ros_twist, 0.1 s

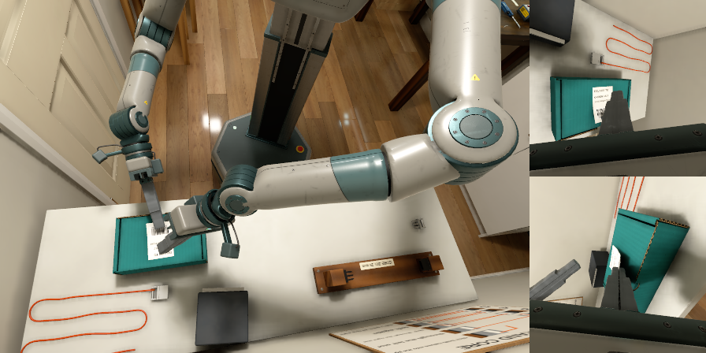R 668 -183 83, 73 54 -41, -33 -24 -91, 0. L 724 -128 156, 42 -50 -76, 49 -58 65, 0. Base. Camera 780 21 782, -43 2 -90, -27 95 15

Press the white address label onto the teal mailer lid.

right_twist: {linear: {x: 0.000, y: 0.000, z: 0.000}, angular: {x: 0.00, y: 0.00, z: 0.00}}
right_gripper: {position: 0.000}
left_twist: {linear: {x: 0.000, y: -0.006, z: -0.007}, angular: {x: 0.04, y: 0.02, z: -0.03}}
left_gripper: {position: 0.000}
cmd_vel: {linear: {x: 0.000, y: 0.000}, angular: {z: 0.00}}
